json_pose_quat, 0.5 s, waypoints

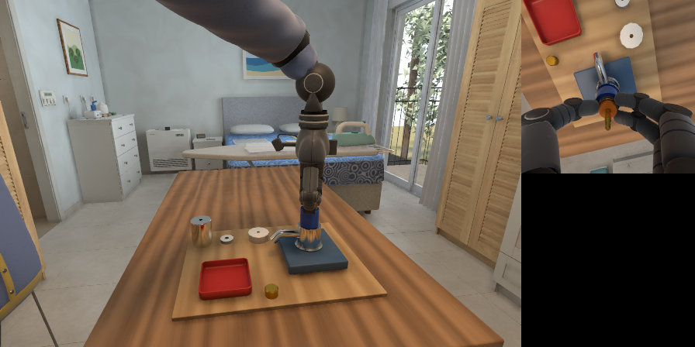R 836 90 951, 0 1 -100, 26 97 1, 22, tips 0 -25 158, 15 19 160, -15 20 160. Base. Camera 699 -468 1197, 5 96 -28, 100 -5 -1
{"arm": {"position": [0.836, 0.090, 0.951], "rotation": [0.000, -0.130, -0.992, -0.003], "gripper": 0.022, "thumb": [0.000, -0.025, 0.158], "index": [0.015, 0.019, 0.160], "middle": [-0.015, 0.020, 0.160]}, "base": [0.000, 0.000, 0.000]}

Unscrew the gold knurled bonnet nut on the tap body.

{"arm": {"position": [0.836, 0.089, 0.951], "rotation": [-0.002, 0.381, -0.925, 0.000], "gripper": 0.007, "thumb": [0.000, -0.017, 0.155], "index": [0.015, 0.013, 0.157], "middle": [-0.015, 0.013, 0.157]}}
